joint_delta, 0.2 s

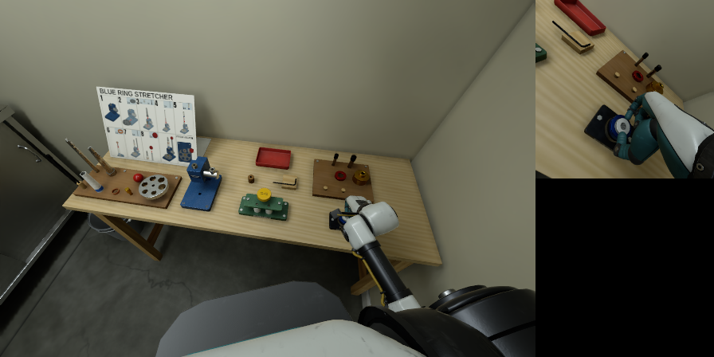R joints -16 24 109 5 -58 29, 367 -367 841, 0 -1 -100, 96 -29 0, 14, tips 17 26 107, 18 66 108, 6 45 64, -10 41 58, -22 41 52. Torso joints 448. Base. Camera 63 -19 1543, 60 -12 -79, -20 -98 0

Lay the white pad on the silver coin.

R500498497499503499486t499503498i501495498m500500500r500499500l500500500 B500500500
